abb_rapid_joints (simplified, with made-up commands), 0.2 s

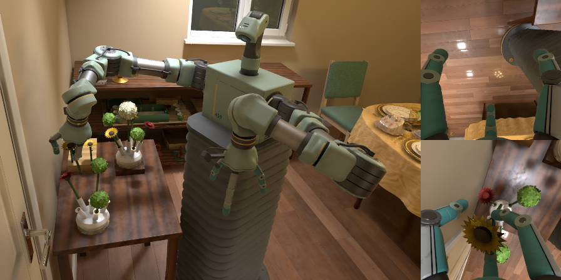R joints 102 29 -104 83 -132 119 49, 575 -238 295, 4 -31 -95, -80 56 -22, 31, tips 0 -50 147, 9 4 145, -9 4 145. L joints 103 62 -78 129 -118 131 -67, 355 282 378, 0 0 -100, 0 -100 0, 142, tips 0 82 147, 71 -41 147, -71 -41 147. Torso joints 442. Base. Camera 930 727 940, -62 -60 -50, -73 67 10
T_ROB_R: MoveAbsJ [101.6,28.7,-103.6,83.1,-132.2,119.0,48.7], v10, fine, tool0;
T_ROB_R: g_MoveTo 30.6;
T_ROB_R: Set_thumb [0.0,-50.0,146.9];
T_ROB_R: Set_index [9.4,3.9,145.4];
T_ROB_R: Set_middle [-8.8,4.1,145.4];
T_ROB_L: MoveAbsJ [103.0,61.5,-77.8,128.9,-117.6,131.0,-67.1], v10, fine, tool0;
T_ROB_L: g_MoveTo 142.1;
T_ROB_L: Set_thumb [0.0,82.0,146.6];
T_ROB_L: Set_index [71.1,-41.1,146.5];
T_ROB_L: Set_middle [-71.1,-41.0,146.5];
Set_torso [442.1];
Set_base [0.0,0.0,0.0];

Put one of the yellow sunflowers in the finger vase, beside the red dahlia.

T_ROB_R: MoveAbsJ [96.2,19.4,-103.3,70.6,-131.7,113.4,42.5], v300, fine, tool0;
T_ROB_R: g_MoveTo 15.6;
T_ROB_R: Set_thumb [0.0,-50.2,146.9];
T_ROB_R: Set_index [0.6,2.9,141.7];
T_ROB_R: Set_middle [-0.2,3.6,141.7];
T_ROB_L: MoveAbsJ [103.0,61.6,-77.8,128.9,-117.6,131.0,-67.1], v10, fine, tool0;
Set_base [0.2,-0.1,0.0];
